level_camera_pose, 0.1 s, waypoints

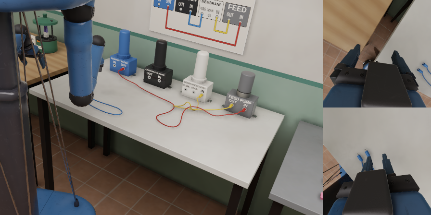R -304 691 1558, -20 93 32, 80 -4 60, 31. L -622 685 1625, 8 91 42, 99 -3 -13, 94. Base. Camera 1593, 5 48 88, 99 -10 0
R424673639480593532580496560031 L344671656508591542599497487094 B500500500

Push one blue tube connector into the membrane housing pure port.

R418675629473593525566499575031 L345671656508591541599497488094
